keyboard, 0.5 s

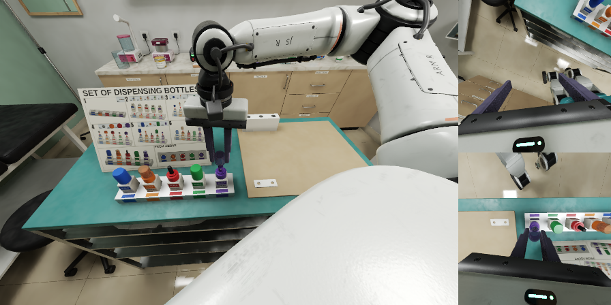R -26 317 289, 0 100 0, -100 0 9, 30. L -404 231 -52, 0 100 0, 81 0 59, 128. Base. Head -36 46. Camera 481, 0 72 69, 100 0 0

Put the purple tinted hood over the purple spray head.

R> f19 x4
